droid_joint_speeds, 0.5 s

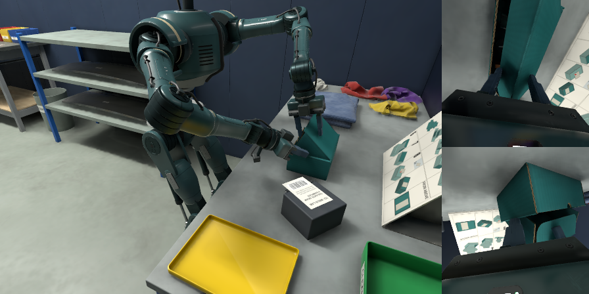R joints 74 49 -113 112 -16 -31 97, 505 -95 888, 72 53 -46, -60 80 -1, 0. L joints 102 5 -118 86 87 -62 -8, 504 -16 929, 28 1 -96, 96 -1 28, 56. Torso joints 418. Base. Camera 594 -869 1341, -39 77 -50, 89 45 0

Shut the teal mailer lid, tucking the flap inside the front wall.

[0.00, 0.00, 0.00, 0.00, 0.00, 0.00, 0.00, 1.00, 0.01, 0.00, -0.03, 0.06, -0.08, 0.03, 0.08, 0.55, 0.000, 0.000, 0.000, 0.000]
